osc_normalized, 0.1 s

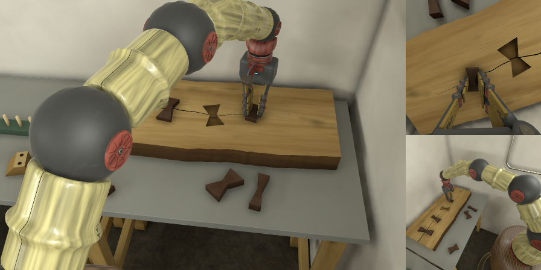R 717 -331 896, 0 0 -100, 38 93 0, 23. Base. Camera -141 -229 1692, 69 4 -73, 4 -100 -2

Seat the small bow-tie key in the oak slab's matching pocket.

[0.000, 0.000, 0.000, 0.000, 0.000, 0.000, 0.43, 0.000, 0.000, 0.000]
